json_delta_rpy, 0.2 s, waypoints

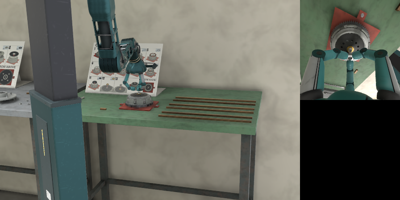R 400 291 928, -1 0 -100, -84 -54 1, 12, tips 0 -14 135, 13 7 136, -12 7 136. Base. Camera -596 -1363 1404, 52 81 -26, 83 -55 -3

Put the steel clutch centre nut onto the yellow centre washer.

{"arm": {"position": {"x": 9.6, "y": -3.9, "z": -2.1}, "rotation": {"roll": 0.0, "pitch": -0.3, "yaw": 0.7}, "grip": 0.00, "thumb": {"thumb_x": 0.0, "thumb_y": 3.7, "thumb_z": -1.6}, "index": {"index_x": -6.3, "index_y": -3.6, "index_z": -3.8}, "middle": {"middle_x": 6.3, "middle_y": -3.6, "middle_z": -3.9}}, "base": {"forward": -0.1, "left": 0.0, "turn_left": 0.0}}
